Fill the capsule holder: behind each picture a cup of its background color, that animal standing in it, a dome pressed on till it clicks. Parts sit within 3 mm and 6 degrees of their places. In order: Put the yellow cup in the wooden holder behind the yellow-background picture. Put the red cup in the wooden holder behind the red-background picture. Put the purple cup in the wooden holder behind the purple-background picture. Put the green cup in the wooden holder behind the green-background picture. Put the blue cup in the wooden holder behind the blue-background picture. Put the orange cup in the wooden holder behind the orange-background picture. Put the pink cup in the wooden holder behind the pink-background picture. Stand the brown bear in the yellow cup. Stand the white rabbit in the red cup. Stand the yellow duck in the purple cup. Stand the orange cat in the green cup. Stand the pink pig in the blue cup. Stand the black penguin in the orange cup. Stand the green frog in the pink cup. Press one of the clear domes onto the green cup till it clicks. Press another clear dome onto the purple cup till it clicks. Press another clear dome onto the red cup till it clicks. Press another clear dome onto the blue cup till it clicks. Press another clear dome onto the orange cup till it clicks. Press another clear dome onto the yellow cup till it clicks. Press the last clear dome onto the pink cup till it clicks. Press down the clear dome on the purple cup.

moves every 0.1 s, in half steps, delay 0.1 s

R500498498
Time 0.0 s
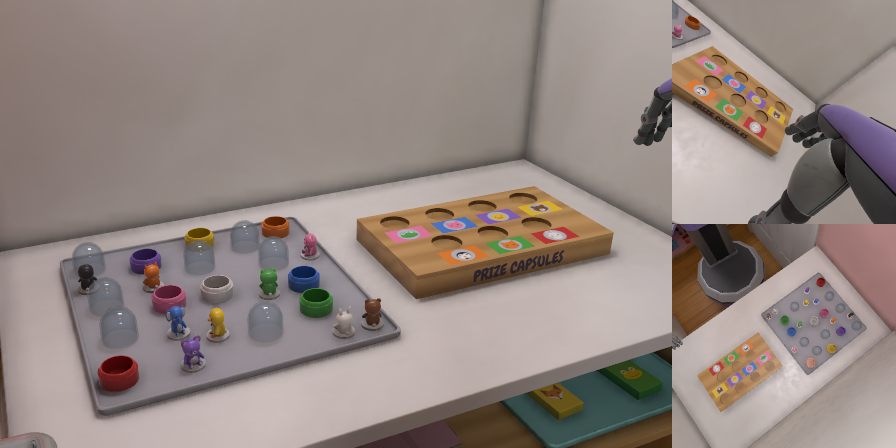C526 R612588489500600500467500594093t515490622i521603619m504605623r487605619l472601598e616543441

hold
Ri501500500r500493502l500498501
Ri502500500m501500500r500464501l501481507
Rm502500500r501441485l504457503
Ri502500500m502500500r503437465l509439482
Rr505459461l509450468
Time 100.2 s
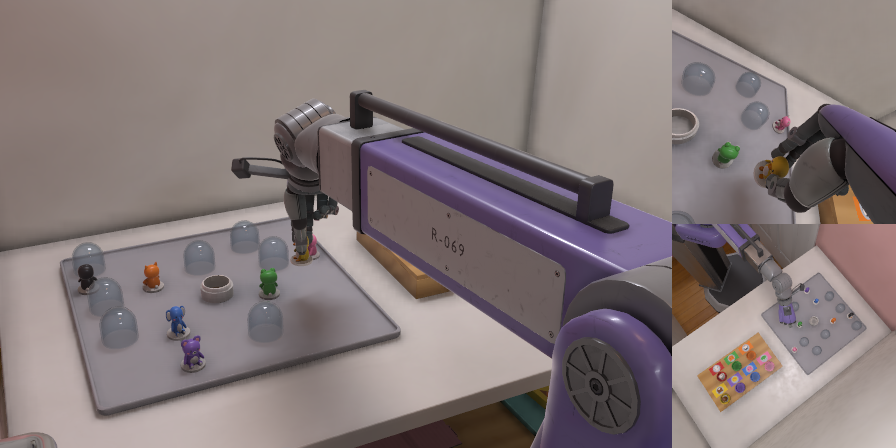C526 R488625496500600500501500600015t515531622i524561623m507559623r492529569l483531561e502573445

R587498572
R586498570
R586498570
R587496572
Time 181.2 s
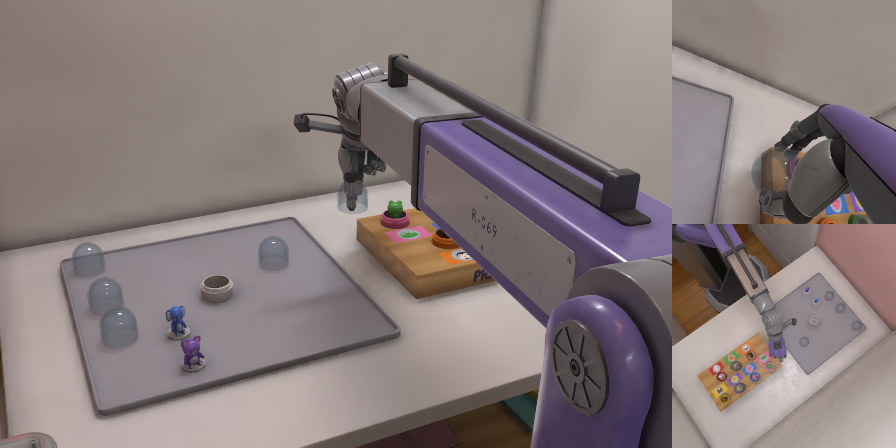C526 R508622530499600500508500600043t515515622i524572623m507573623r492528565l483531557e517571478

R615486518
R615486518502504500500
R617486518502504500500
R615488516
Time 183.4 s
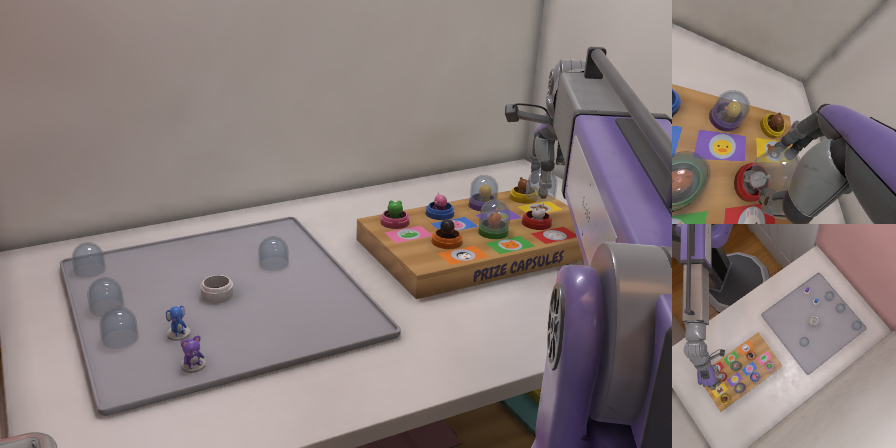C526 R586622543500600500515500599043t515515622i524572623m507573623r492528565l483531557e581571490

hold
R500514498
R500530498
R500538498
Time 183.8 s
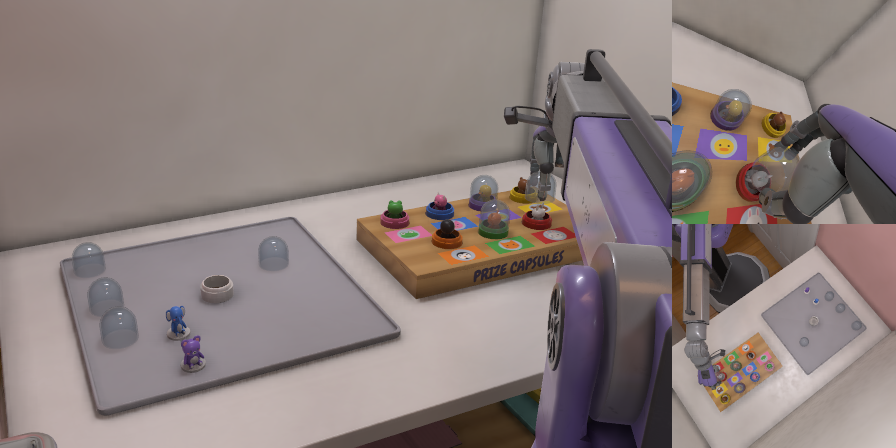C526 R586624543500600500515500599043t515515622i524572623m507573623r492528565l483531557e581572490

R500534498
R500526498t502513498m499493499r500501498
R500518498
R500510498
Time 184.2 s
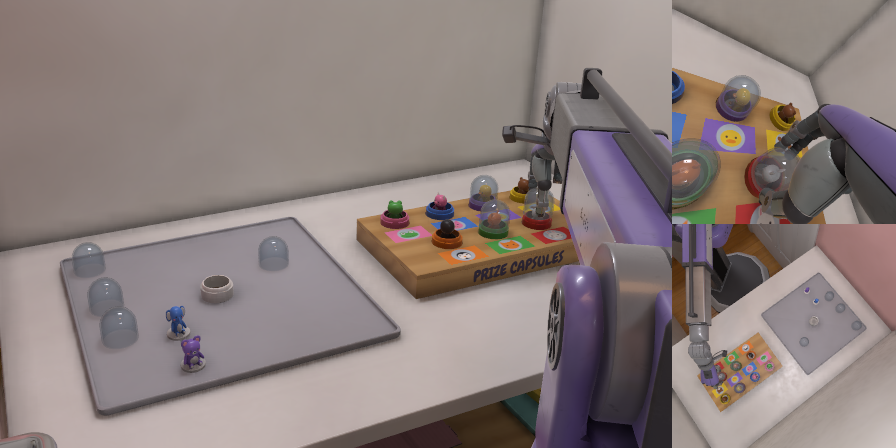C526 R586631543500600500515500599043t516515622i524572623m506572623r492529565l483531556e581578490

R500508498t501511498i500495499m500495498
hold
Rm500494498
Rt500513498i499493500
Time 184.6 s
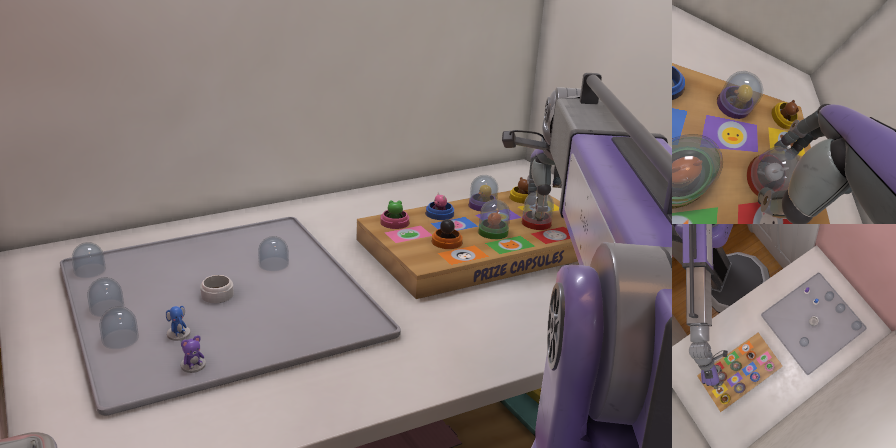C526 R586633543500600500515500599044t516515622i524573623m506573623r492529564l483531556e581580490

Ri499492499m500492498
hold
R498500500t501524495i498487498m500487497r499500499l500500502
R498502499t503537488i498481496m499481494
R500506498t503541485i497479495m499479493
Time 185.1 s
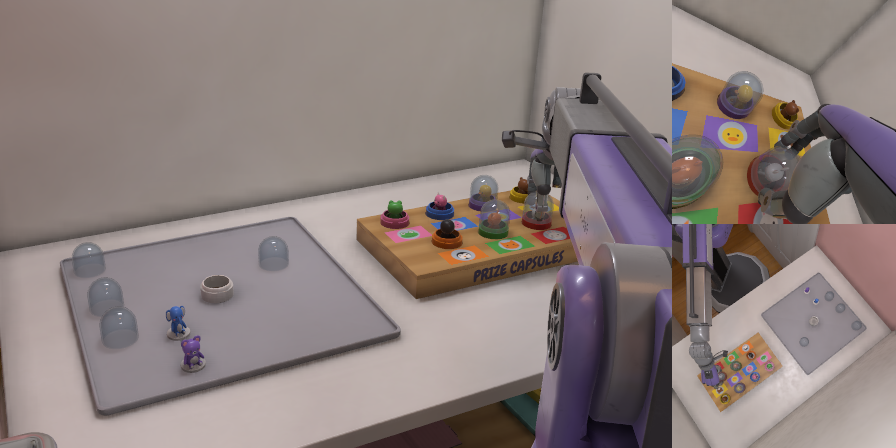C526 R586633543500600500515500599043t516515622i524573623m506573623r492529565l483531557e581580490

R500510498t504542484i497478495m499478492l501500501
R500514498r500500498l501500500
R500518500t503540485
R500522500
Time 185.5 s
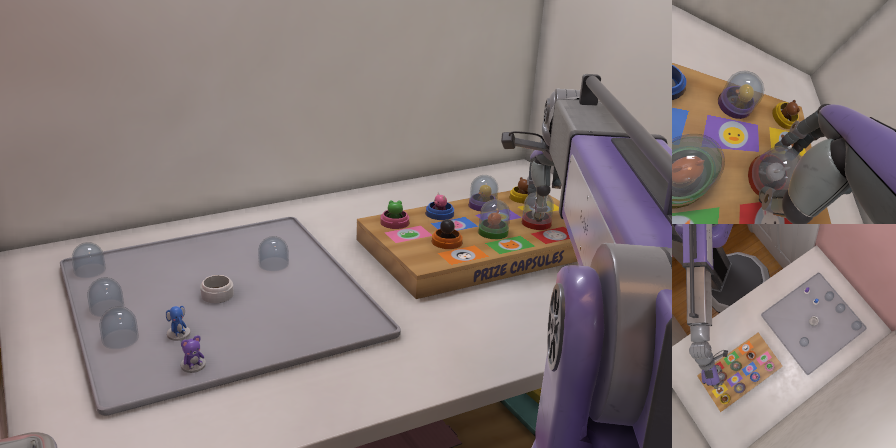C526 R586633543500600500515499599042t516516622i523573623m505573623r492529565l483531557e581581490

R500526500i498476494m500476491
R500528500
R500528500498500500500
R500522500
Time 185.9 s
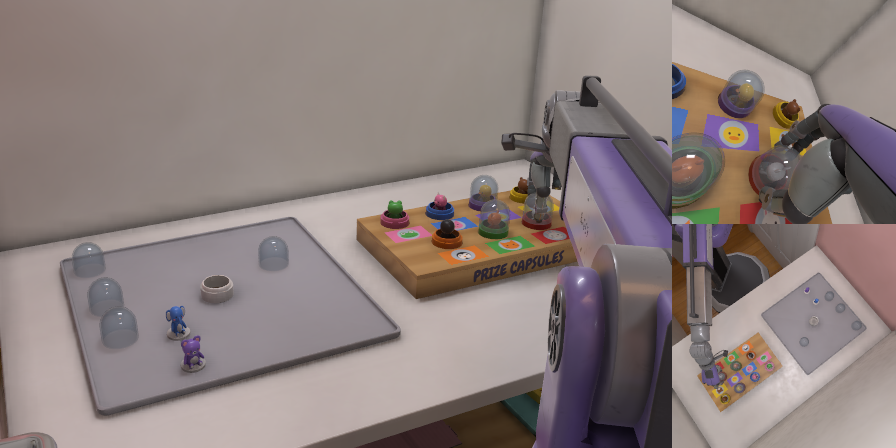C526 R586634543500600501515499599042t516516622i524573623m505573623r492529564l483531556e581581490

R500510500
R500502500
R500492498
R500490498t503538486i497477495m500477492
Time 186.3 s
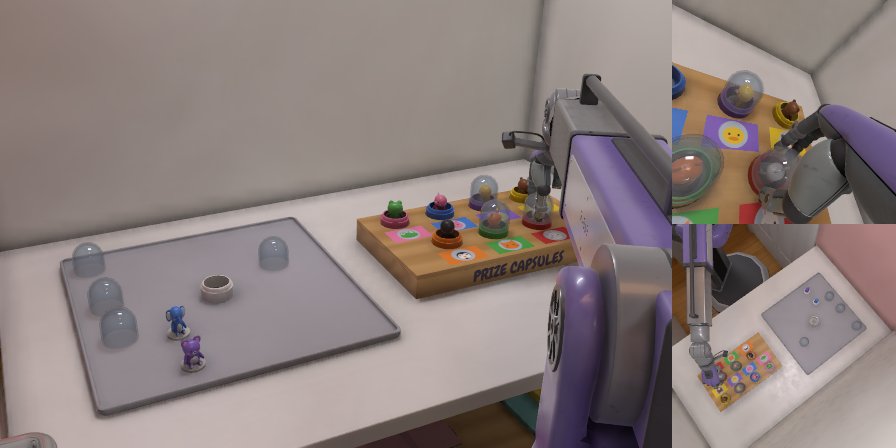C526 R586633543500600500515500599042t516516622i524573623m505573623r492529564l483531556e581581490

Rt502535489i498480496m500479493
R500494498t501526493i498484497m501484495r500500498
Rt501525493i498485497
Rt501523494i498486497m500485495
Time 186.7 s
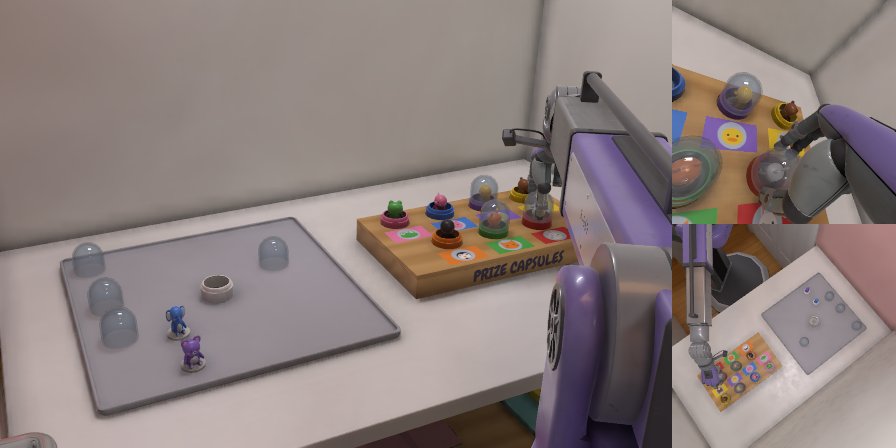C526 R586632543500600500515500599043t516515622i524573623m506573624r492529564l483531556e581580490

Rt501522495i498487498m499486496
R498498499t501517496i499490498m499489497r500500499
R498502499500498500500t500506499i500497500m500496499
R500506498500496500500t501500500i500501500m501500500r499500500l500500501
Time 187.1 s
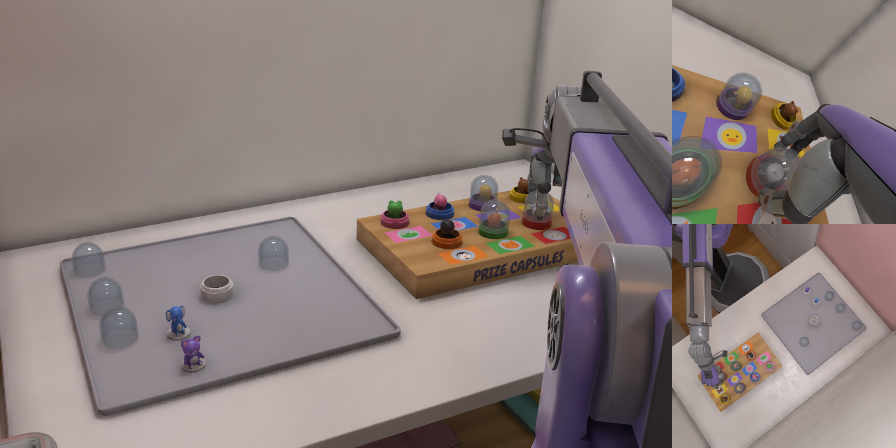C526 R586632543500600500515500599043t516515622i524573623m506573624r492529564l483531556e581580490

R500504498500494500500t500499500m501501500r499500500l499500500
R500502498500494500500r500500499l501500500
R500500498500494500500t500499500i500501500m500501500r500500499l501500500
R500498498500494500500t500497500i500503500m500503500l501500500
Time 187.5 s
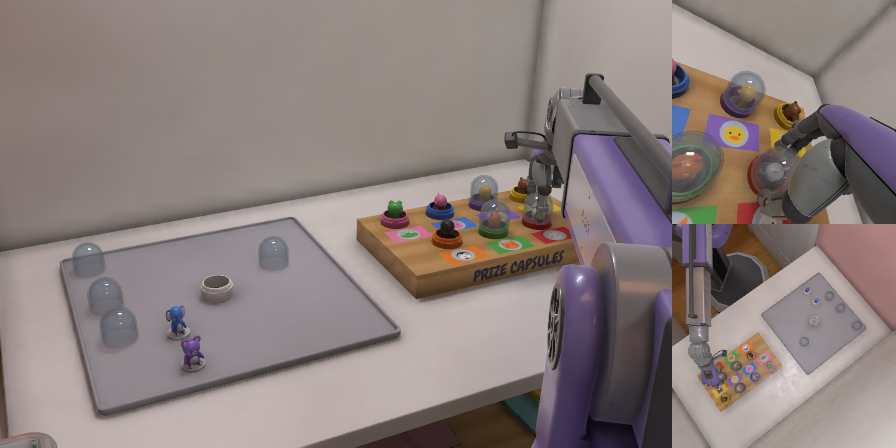C526 R586633543500600500511500599047t517513622i524575623m507575624r492529564l483531556e582580490

R498494499t499495499i500508499m500507499r500500503l500500502
R498488499500498500500t499495499i499510499m500510499l500500508
R488472494t499494500i499510500m500510499r499502509l500499509
R474456488t499494500i499508500m500510500l499501507
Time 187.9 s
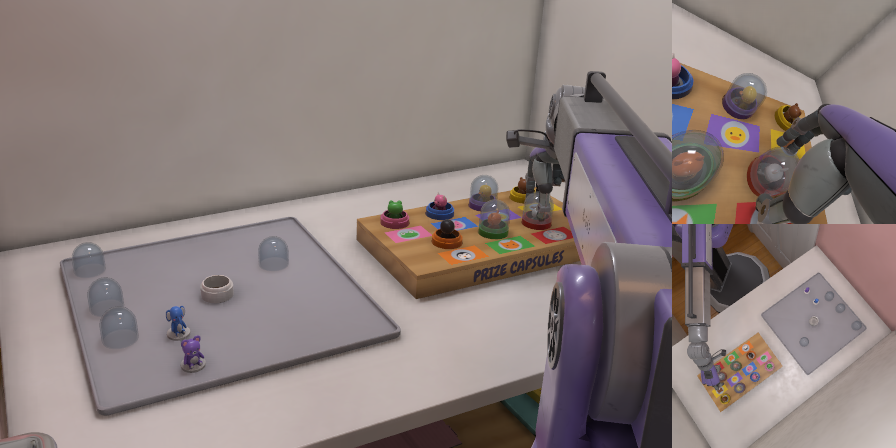C526 R586632543500600500509500600060t516508622i524583623m507583623r492529567l483531560e582580490

R445456474500498500500t499492500i500509499m500509500r500501504l500501504
R417468460t500491500i500509498m500510500r500501503l500501502
R401484453500498500500t500493500i500508498m500508500r500501503l500501503
R396494452500498500500t500497500
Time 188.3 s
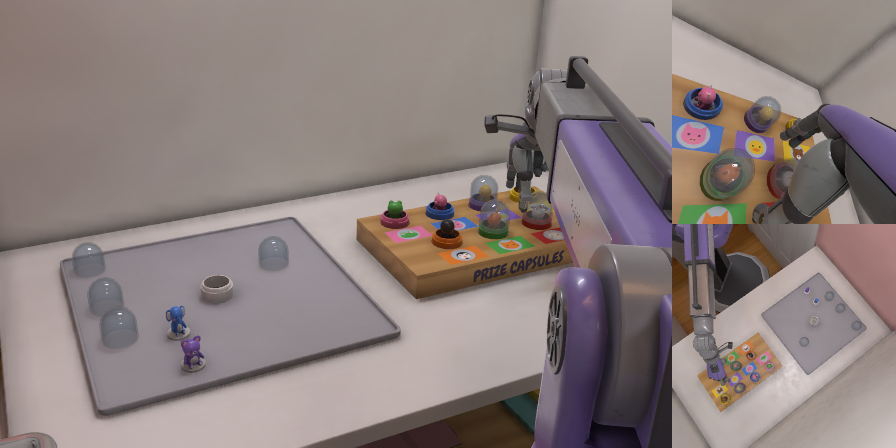C526 R573624537500600500508500600081t515499622i524594622m507595623r492530574l482531565e574573485

R394502453500496500500r500501503l500501505
R394502453
R396504452l500500502
R396504450499498502500l500500501
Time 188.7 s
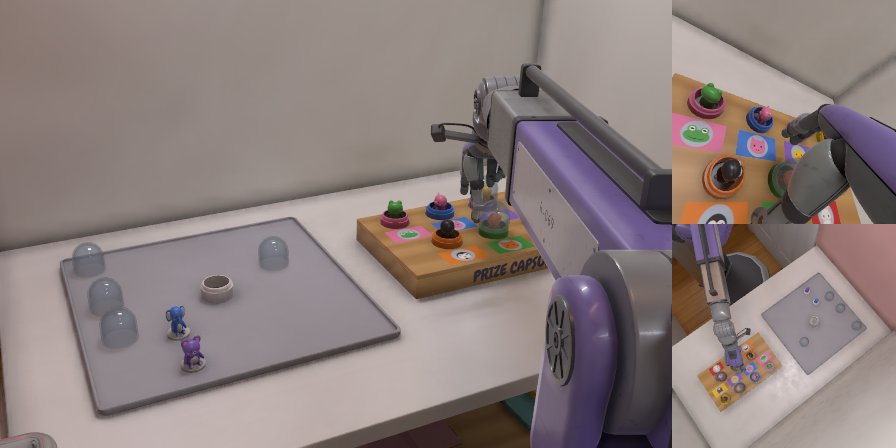C526 R552625527501600500506500600086t515497622i524598621m507598623r492532578l482532570e556573475

R396504450499496502500
R396502450
R396502452500496500500
R396504452
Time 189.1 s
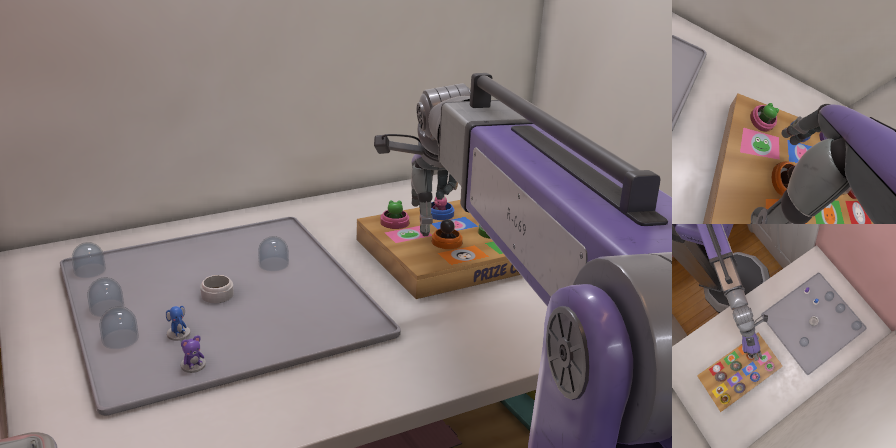C526 R530626518500600500504500600086t515497622i524598621m507598623r492532578l482532570e539574466

R396504452
R394504451499496502500
R394504453
R396504452
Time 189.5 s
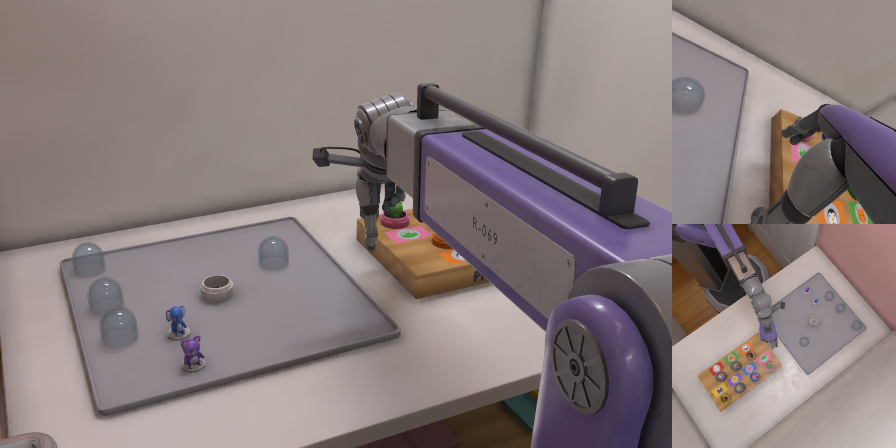C526 R509627508500600500502500600086t515497622i524598621m507598623r492532578l482532570e522575457

R398502452500498500500
R396502450500496500500
R398504452
R396504452499496502500
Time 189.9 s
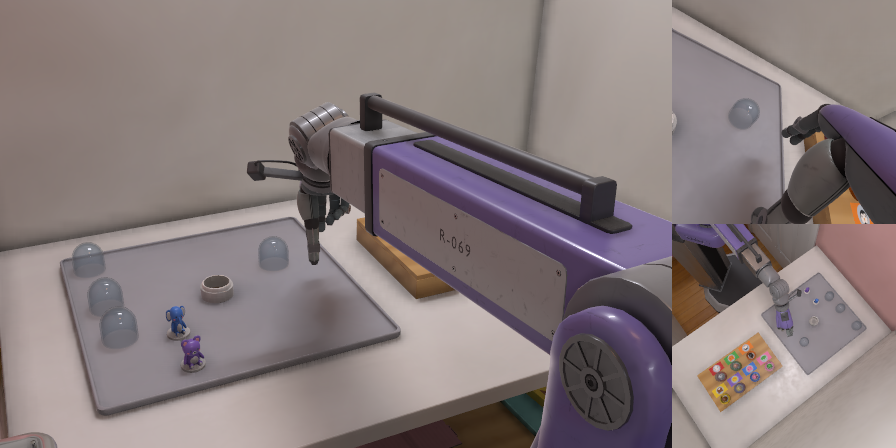C526 R488627498501600500500500600086t515497622i524598621m507598623r492532578l482532570e505575449

R397502454
R396502452500496500500
R398504452
R398504452
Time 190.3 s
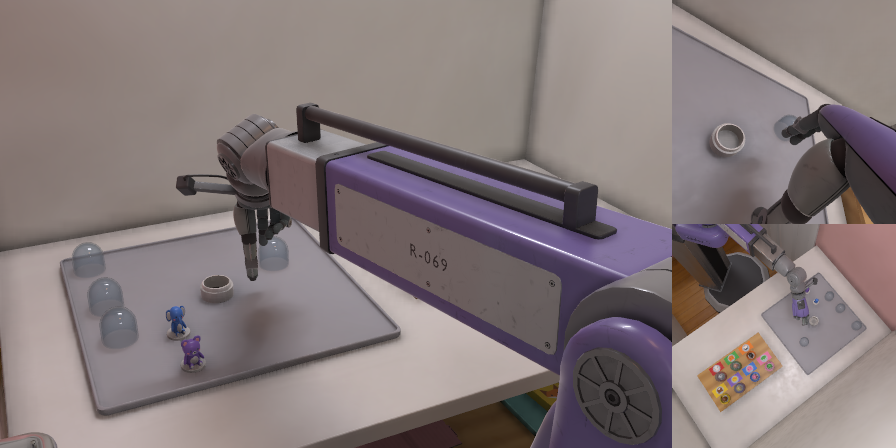C526 R466628489501600500498500600086t515497622i524598621m507598623r492532578l482532570e487576442

R396502452499496502500
R396502452
R396502452
R399504454500498500500
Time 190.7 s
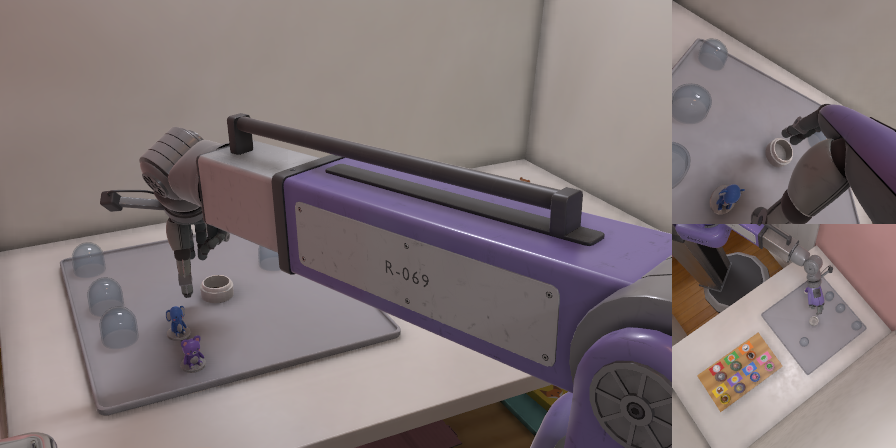C526 R445629479500600500497500600086t515497622i524598621m507598623r492532578l482532570e470577434

R403506455500496502500
R415508460
R440510471499498502500
R462510480498498500500
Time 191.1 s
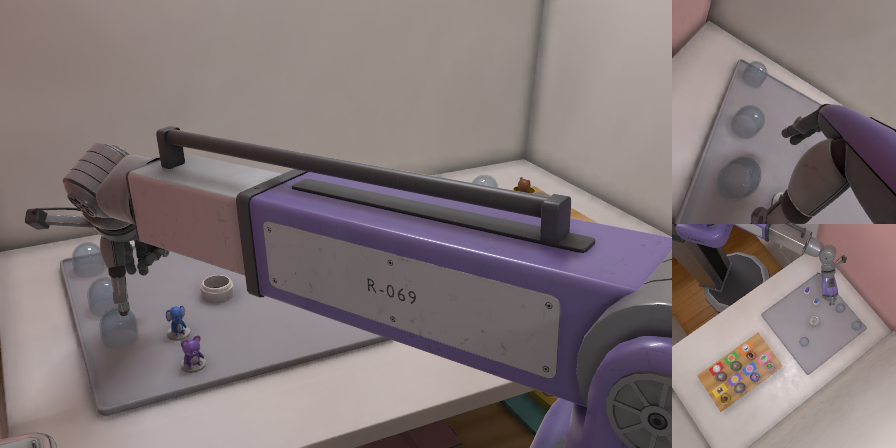C526 R426631470500600501495499600086t515497622i524598621m507598623r492532578l482532570e453578428

R486506491
hold
hold
hold
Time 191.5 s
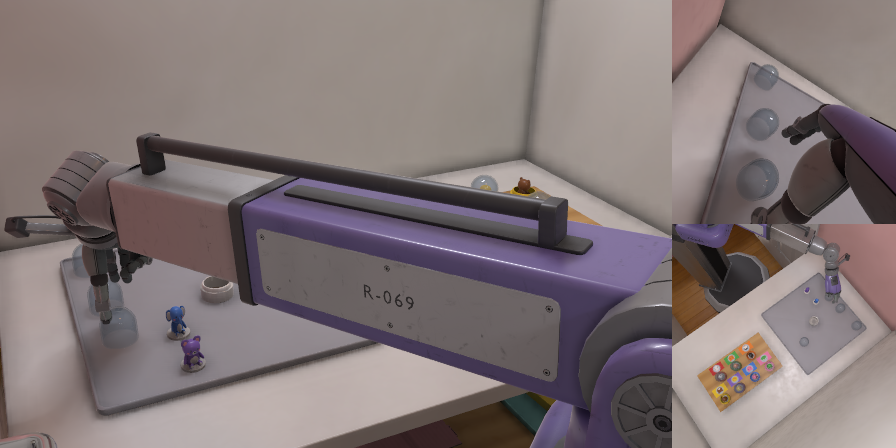C526 R423632469500600500494500600086t515497622i524598621m507598623r492532578l482532570e448580426

hold
hold
R504498501
R506498501
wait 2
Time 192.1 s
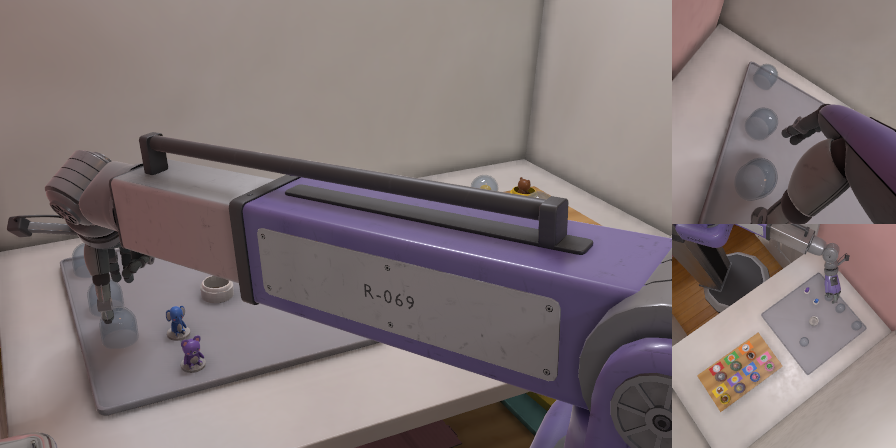C526 R423632469500600500494500600086t515497622i524598621m507598623r492532578l482532570e449579426

hold
R500520500t500503500i500497501m500498500
R498542499t500507500i500494502m500494500
R498552499t500510500i500491502m500491500
R498548500t500511500i500490501m500489500
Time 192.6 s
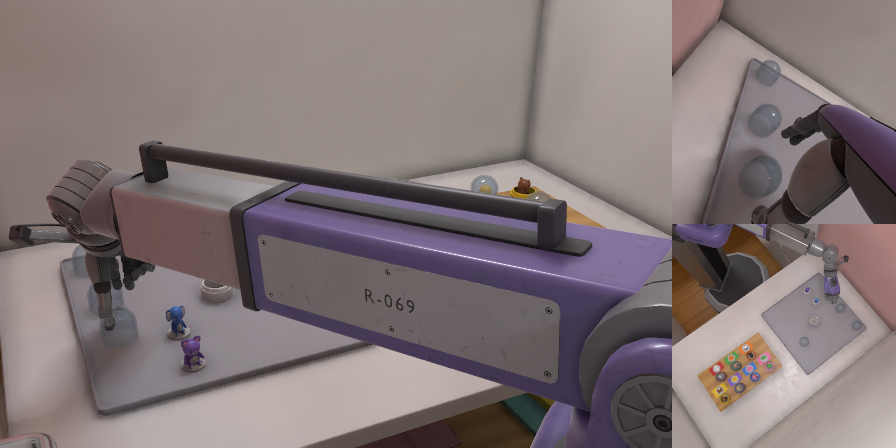C526 R423636469500600500494500600081t515500622i523595622m507596623r492532578l482532570e448583426

R502534500t500510500i500489501m500489500
R502520500t500508500i500489500m500489500
R502508500t500506500i500489500m500489500
Rt500505500i500491500m500494500
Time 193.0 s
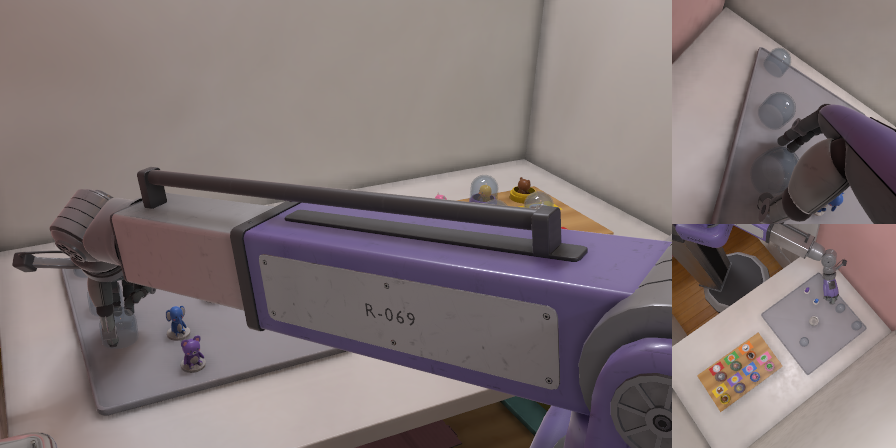C526 R423644469500600500494500600056t515512622i523582623m507583623r492532578l482532570e448590426

Rt500505500i500497500m500494500
Rt500498500i500499500m500498500
Rt500501500i500497500m500496499r500499498l501500499
Rt501506499i500494499m500495498r500499496l501499497
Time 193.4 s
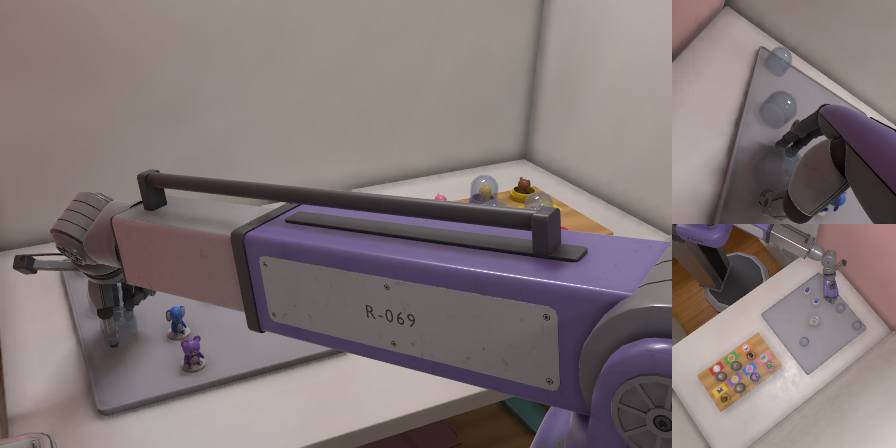C526 R423645469500600500494500600047t515514622i524576623m507576623r492532578l482532570e448590426

Rt501510498i500494499m500495498l502499496
R502496500r500499496l502499496
R502482500t500513498i499492499m499493499r500499496l502500496
R504462501t500511498m499492499r500499496l501499496
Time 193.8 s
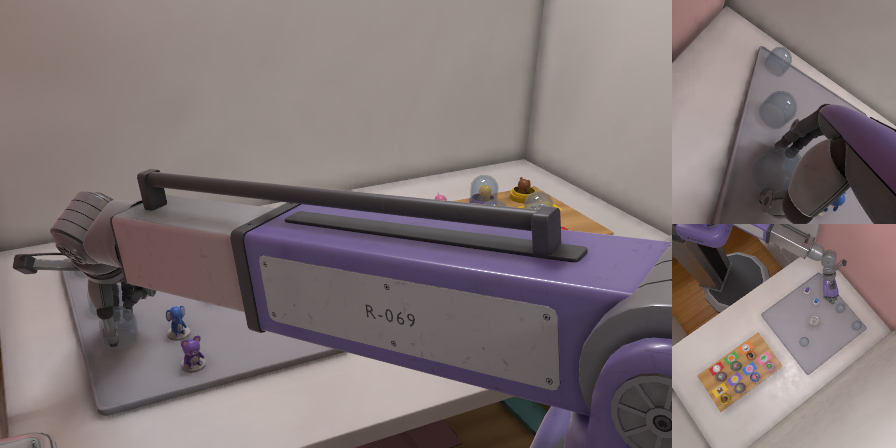C526 R423644469500600500494500600044t516516622i524574623m507575622r492531574l483531566e448590426

R519438510r500499496l501499496
R537422524m500493499r500499496l501499496
R561430541r500499496
R581450555r500499496l500500498
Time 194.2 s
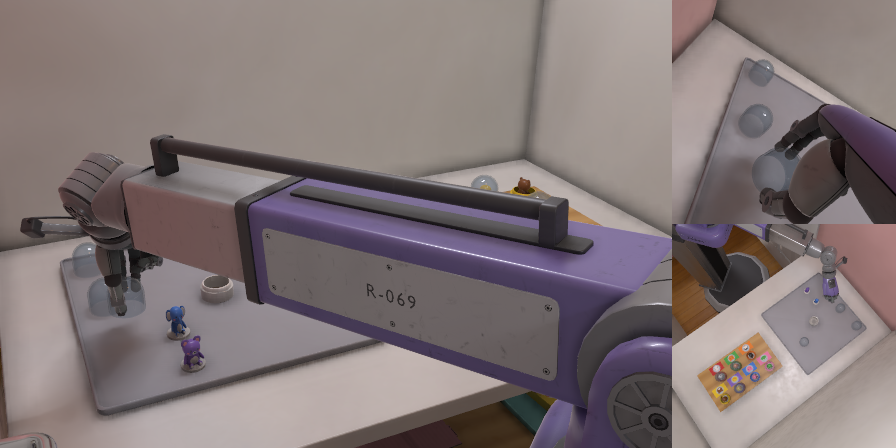C526 R427631472500600500494500600042t515515622i524572623m506573623r492529570l484530561e451581428

R593470562r500499496l500501498
R598482565
R600490567r500500496l500501499
R598492567
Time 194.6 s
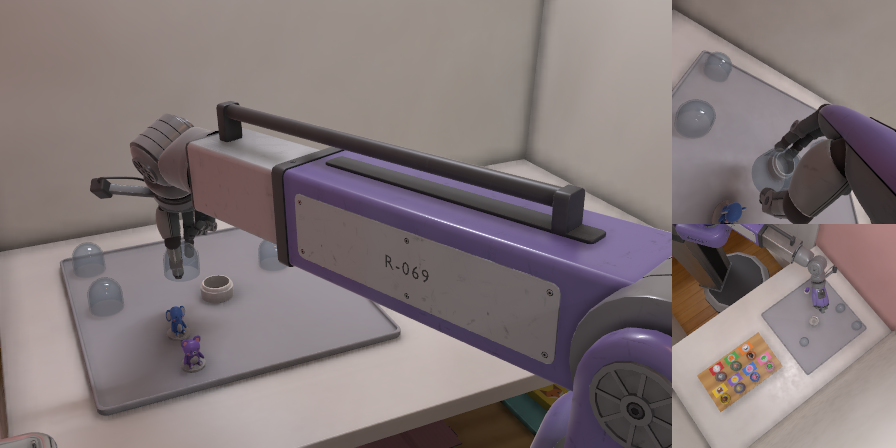C526 R446626485500600499494501600042t515515622i524572623m506573623r492528566l483530558e467574438

R598490567
R598490565
R598490565
R598490565
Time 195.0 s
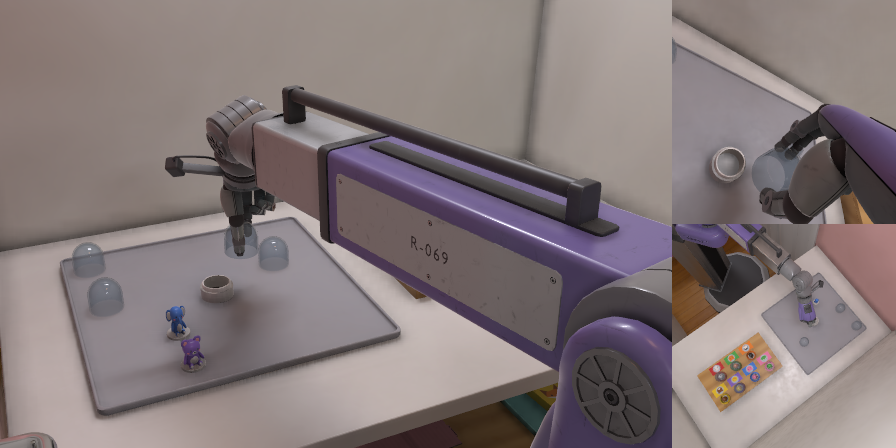C526 R466625498500600499494501600042t515515622i524572623m506573623r492528565l483531557e483573449

R598490565
R598490567
R598490565
R598490565
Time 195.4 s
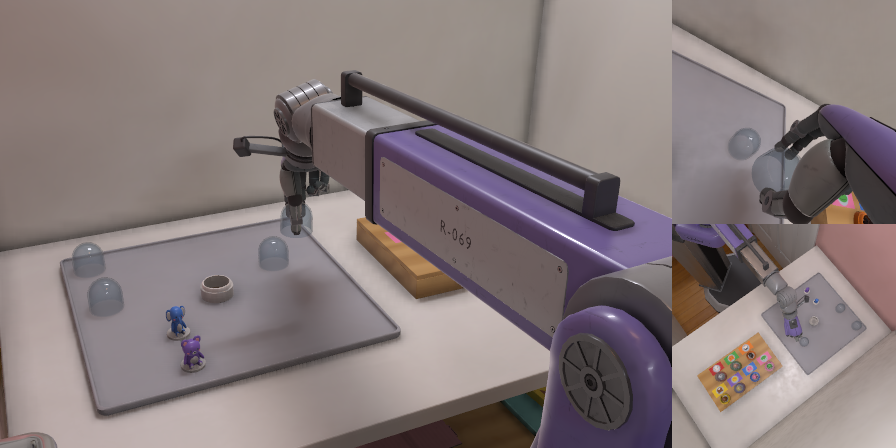C526 R485623512500600499494501600042t515515622i524572623m506573623r492528565l483531557e500572460

R598490565
R598490565
R598490565
R598490565
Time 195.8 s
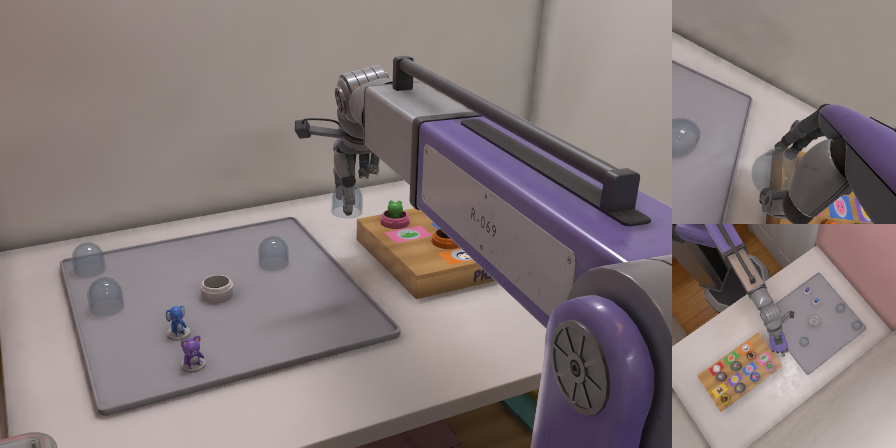C526 R505621526500600499494501600042t515515622i524572623m506573623r492528565l483531557e516570473

R598490565
R598490565
R595490564
R595492564
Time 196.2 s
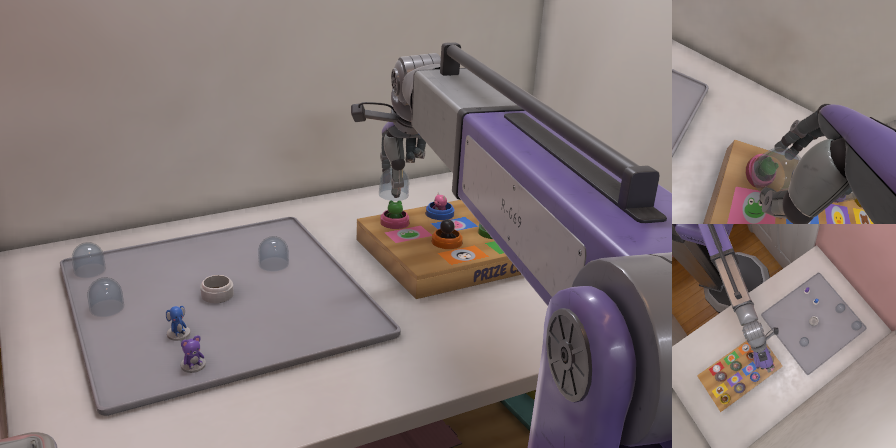C526 R525620539500600499494501600042t515515622i524572623m506573623r492528565l483531557e532569485

R590498561
R580506553
R556516536
R531520519
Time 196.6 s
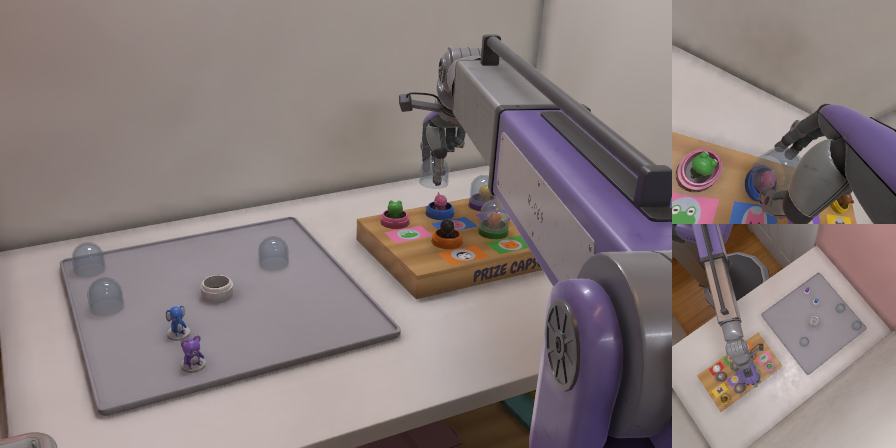C526 R543620551500600499494501600042t515515622i524572623m506573623r492528565l483531557e548569498

R510512506
R502504500t499512498r499500498l501500500
hold
hold
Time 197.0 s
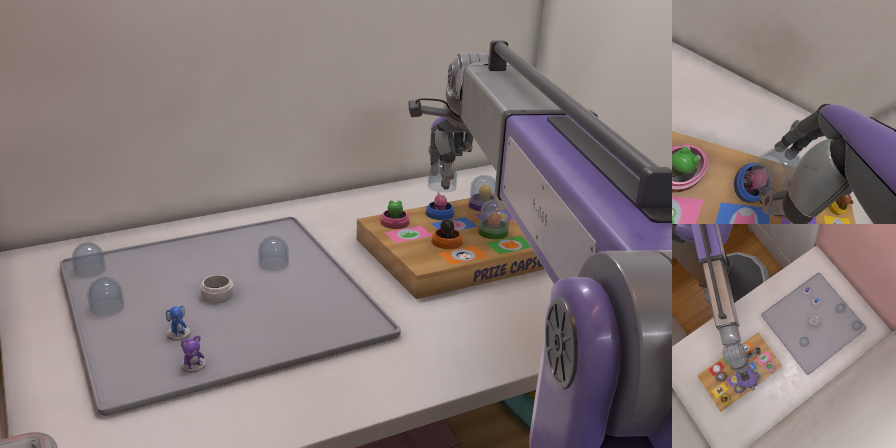C526 R545623553500600500494500600042t515515622i524572623m506573623r492528565l483531557e551572500

hold
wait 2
R498498499
hold
hold
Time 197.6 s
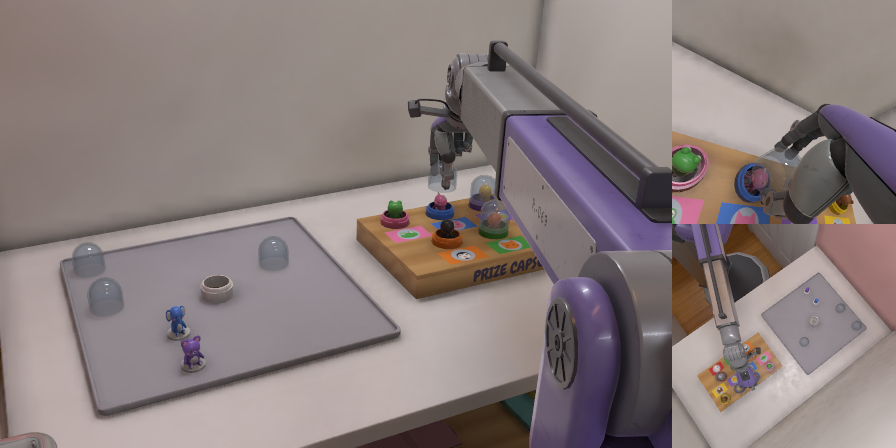C526 R545623553500600500494500600042t514515622i524572623m506573623r492528564l483531557e551572500

Rt502511498
hold
hold
R499512496
R499528496
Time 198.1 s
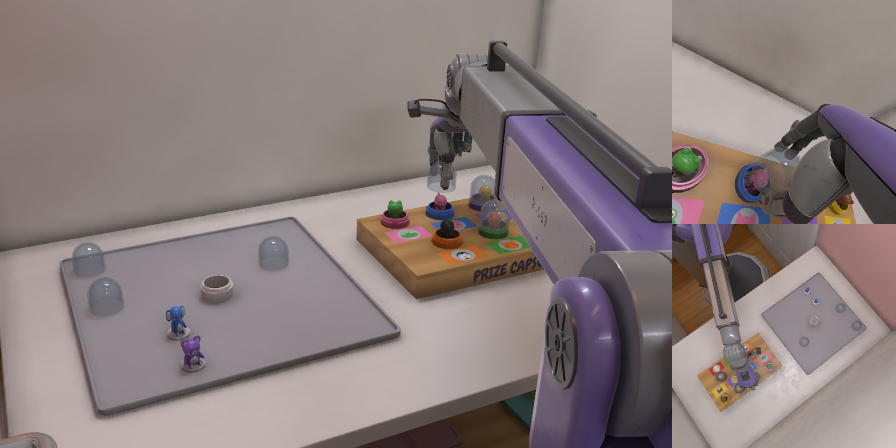C526 R545623553500600500494500600042t515515622i524572623m506573623r492528564l483531557e551572500

R499536496
R500532498
R500524498
R500516498
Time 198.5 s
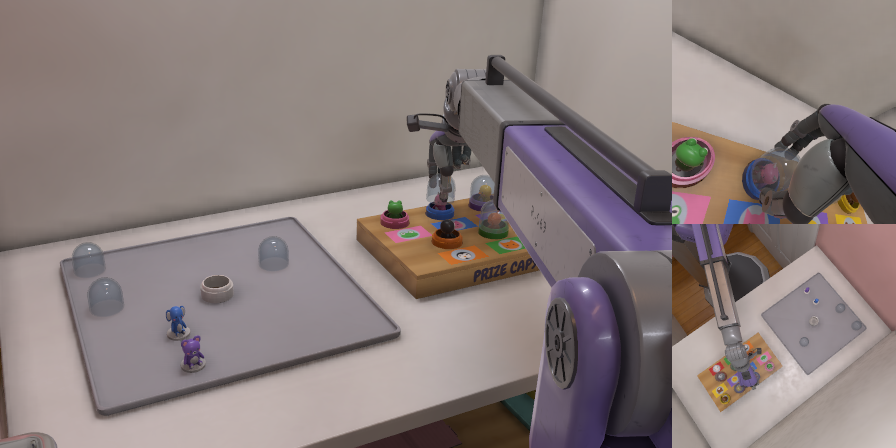C526 R545629553500600500494500600042t515515622i524572623m506573623r492528564l483531557e551577500

R500510500
R500508500
hold
hold
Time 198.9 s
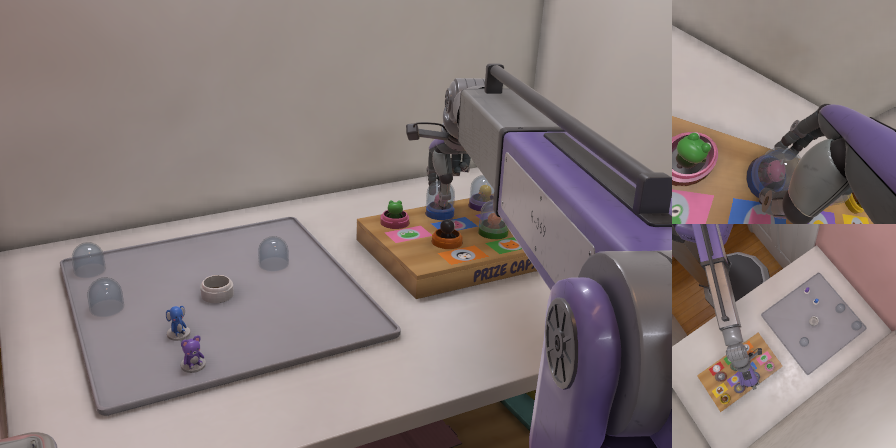C526 R545632553500600500494500600043t515515622i524572623m506573623r492528564l483531557e551580500

hold
R500500498t500516497i499491499m500491498r500501499l500500501
R500502498t501528492i498485497m500485495l501500502
R500504498t502538486i498479495m499480492
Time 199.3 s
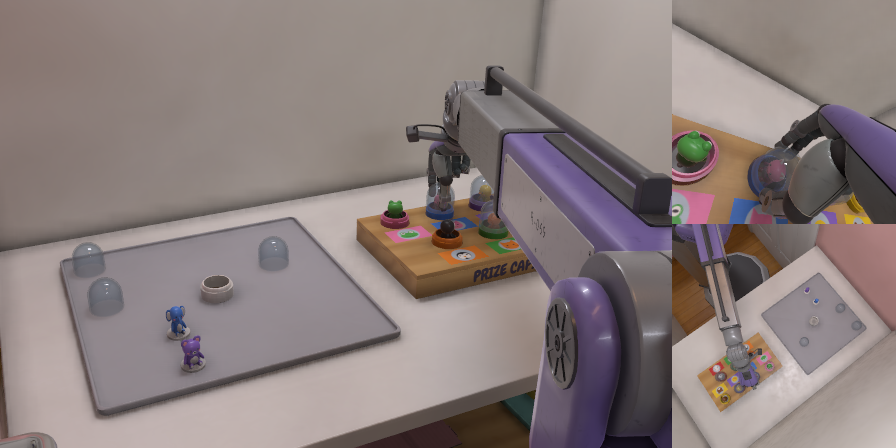C526 R545633553500600500494500600043t515515622i524573623m506574623r492529564l483531557e551580500

R500510498t503539486m499479492l501500501
R500514498t503540485i498477495m499478492
R500518498t503539486
R500522498m499477492r500500498
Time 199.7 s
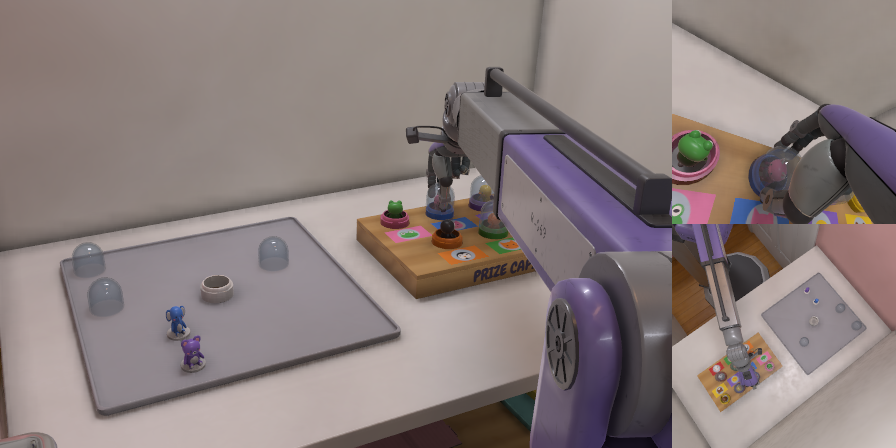C526 R545633553500600500494500600042t515516622i525572623m506574623r492529565l483531557e551581500

R500524498
R500526498
R500524498
R502514500
R502504500
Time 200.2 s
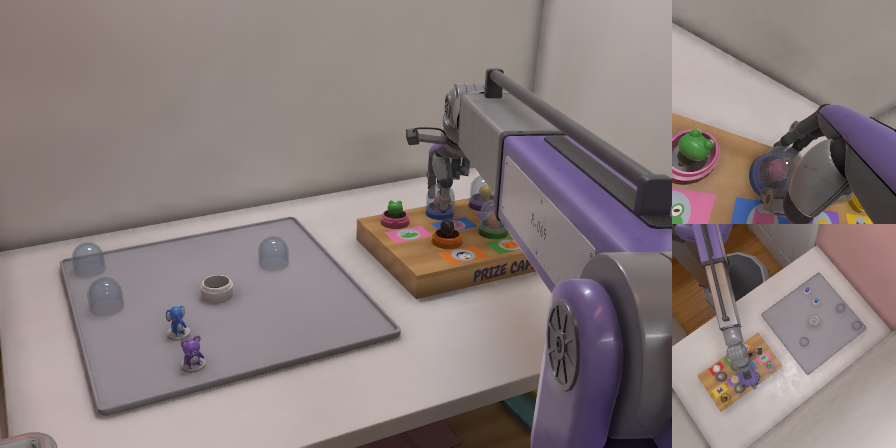C526 R545634553500600501494499600042t515516622i525572623m506574623r492529564l483531557e551582500

R502494500
R501488498t504538487
R501488498t504537487i497479495m499478492
Rt504535488i497480495m499479492
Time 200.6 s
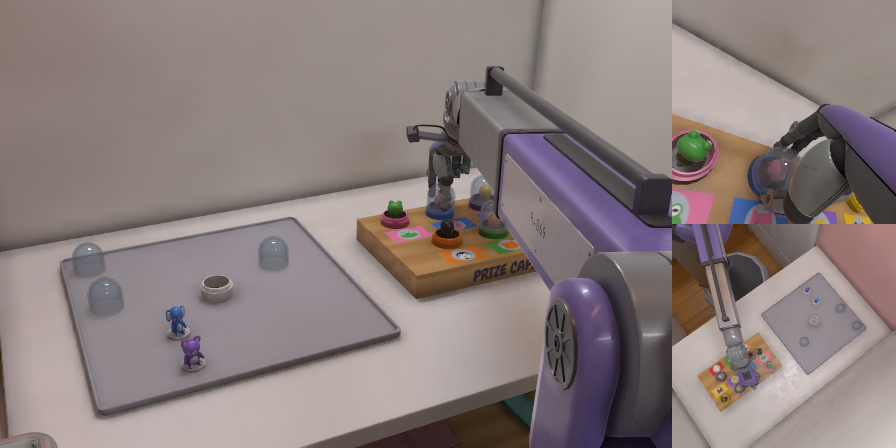C526 R545633553500600500494500600042t515516622i525572623m506573623r492529564l483531557e551580500

Rt503534489i497481496m500480493
Rt502532490i497482496m500481494
hold
R500500498500502500500t501517497i499491499m499490498r500500499l501500500
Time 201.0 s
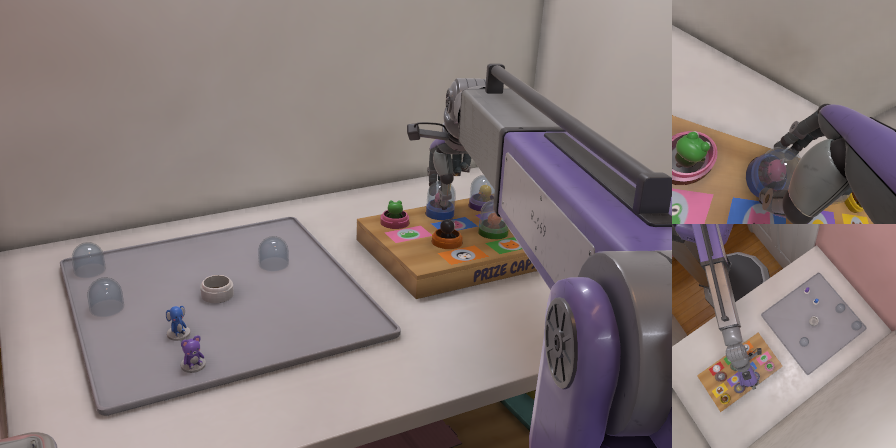C526 R545632553500600500494500600042t515516622i524572623m507573623r492529564l483531557e551580500

R500504498500504500500t501500500i501500500m499500500r500500501l499500500
R500506498500506500500t500499500r499500500l500500501
R500502498500506500500i500501500m500501500r500500499l500500501
R500500498500506500500t499500500r500500499l501500500
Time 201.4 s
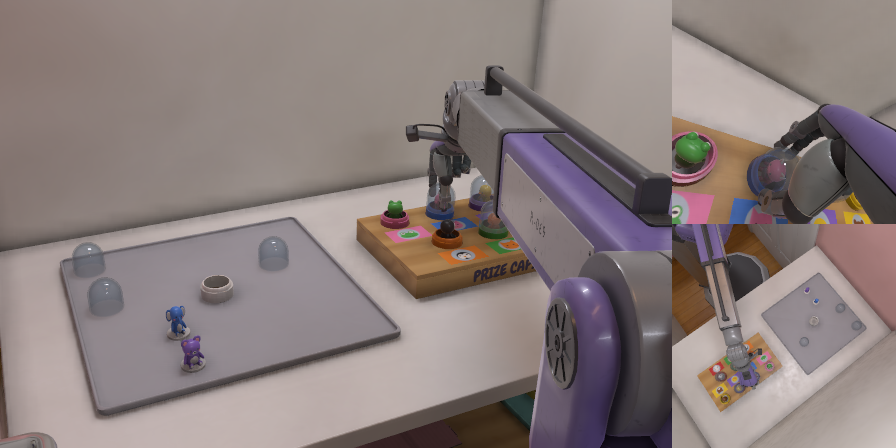C526 R545633553500600500497500600046t516514623i525574623m506575624r492529565l482531557e550580500

R500498498500506500500t500499500i499501500m500501500
R500496498t500496499i500505499m500505499r500500501l500500501
R500492498500502500500t500495499i499510499m500508498r500500503l500500503
R493480496t500495500i499511500m500510499r499501509l500501508
